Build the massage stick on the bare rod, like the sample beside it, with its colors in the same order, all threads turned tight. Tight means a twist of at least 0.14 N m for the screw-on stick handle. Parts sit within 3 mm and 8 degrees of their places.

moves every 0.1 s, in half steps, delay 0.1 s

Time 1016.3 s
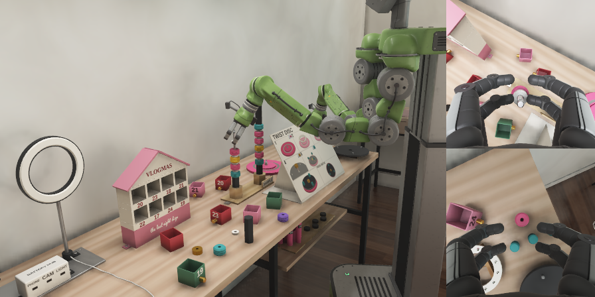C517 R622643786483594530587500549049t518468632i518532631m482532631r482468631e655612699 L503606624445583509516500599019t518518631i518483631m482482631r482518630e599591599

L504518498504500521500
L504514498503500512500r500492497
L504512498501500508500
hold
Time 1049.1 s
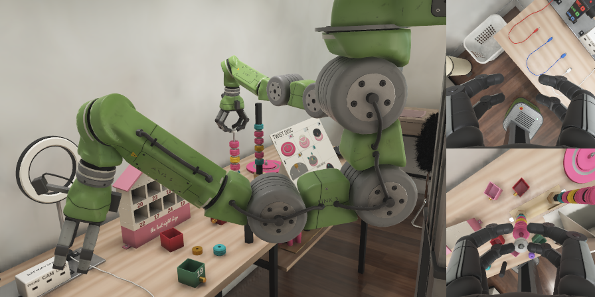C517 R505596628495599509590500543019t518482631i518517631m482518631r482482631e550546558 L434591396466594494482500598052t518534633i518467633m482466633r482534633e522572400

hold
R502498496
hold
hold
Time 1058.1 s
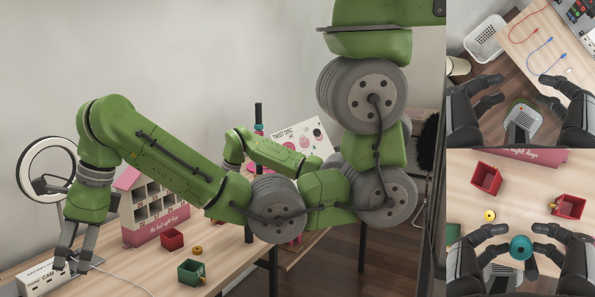C517 R492638544471595512541501591033t518475630i518524630m482526631r482474631e577596500 L434591396466594494482500598052t518534633i518467633m482466633r482534633e521572401

R527438606500528496500m500496498r500504498
R526436604501530498500
R525432601501530498500
R524426597501530498500
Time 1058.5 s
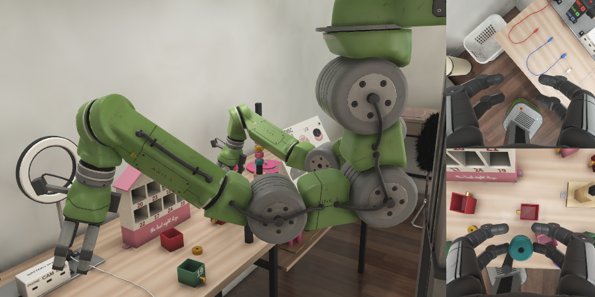C517 R498623569477596518561501579033t518475630i518524630m482526631r482475630e569588511 L434591396466594494482500598052t518534633i518467633m482466633r482534633e521572400

R524424592503530499500r500504499
R528420589502528501500
R528418588502526501500m500496498
R529416586502526501500
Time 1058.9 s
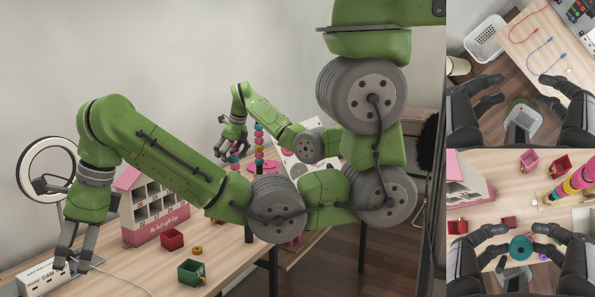C517 R503608586480595522575501566033t518475630i518524630m482526631r482475631e565582520 L434591396466594494482500598052t518534633i518467633m482466633r482534633e521572401

R529418586503526499500m500495499
R529424586504524500500r500505499
R526432582504522502500
R520450573504518502500
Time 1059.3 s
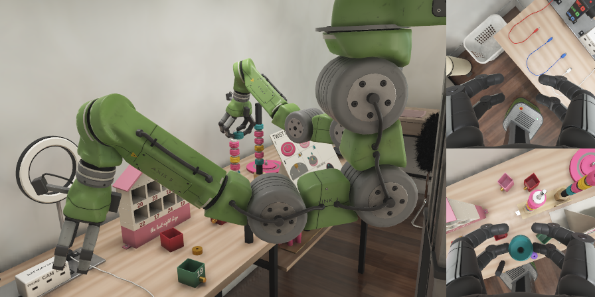C517 R509592605484595527586500551033t518475630i518524630m482525631r482474631e561570533 L434591396466594494482500598052t518534633i518467633m482466633r482534633e521572400

R510470560502514501500
R503490543502508501500
R497504525502504501500
R499506508r500506498
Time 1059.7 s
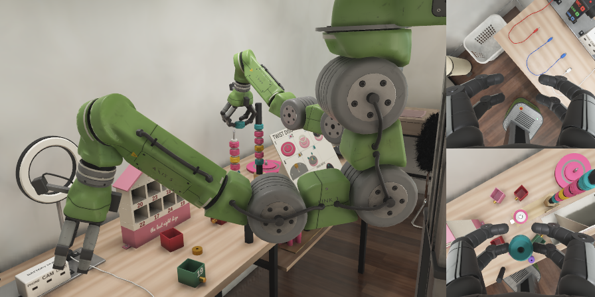C517 R511587617486595528590500544033t518475630i518524630m482525631r482475631e558562542 L434591396466594494482500598052t518534633i518467633m482466633r482534633e522572400

hold
Rm500494498
hold
hold
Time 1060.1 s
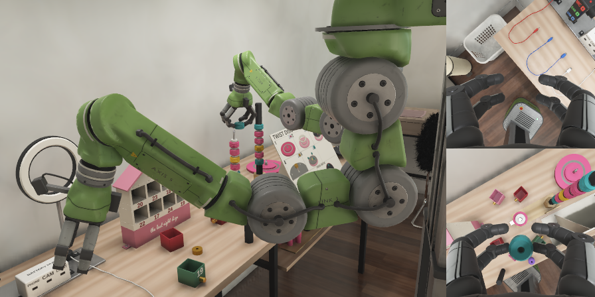C517 R510588618486595529590500543033t518475630i518524630m482525631r482475631e558562542 L434591396466594494482500598052t518534633i518467633m482466633r482534633e522572400

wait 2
R502498496
R502498496
hold
Rr500506497
Rm500493497
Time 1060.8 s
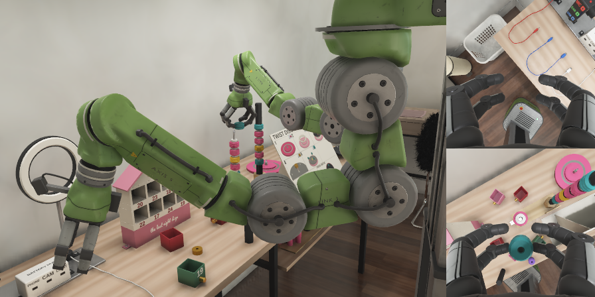C517 R510588618486595529590500543033t518475630i518524630m482525631r482475631e558563542 L434591396466594494482500598052t518534633i518467633m482466633r482534633e522572400

R498498505
R491496520
R485498533
R483502538
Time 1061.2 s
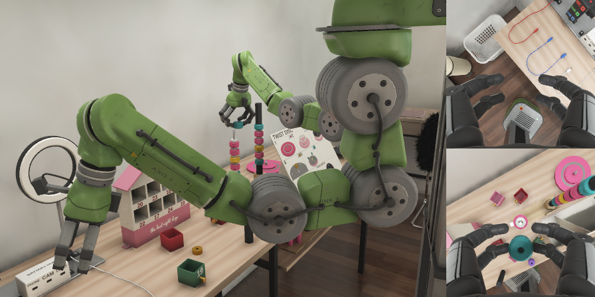C517 R509588621486595529590500543033t518475630i518524630m482525630r482475630e557561544 L434591396466594494482500598052t518534633i518467633m482466633r482534633e522572400

R485506533
R489506524r500507498
R494508513
R498508505
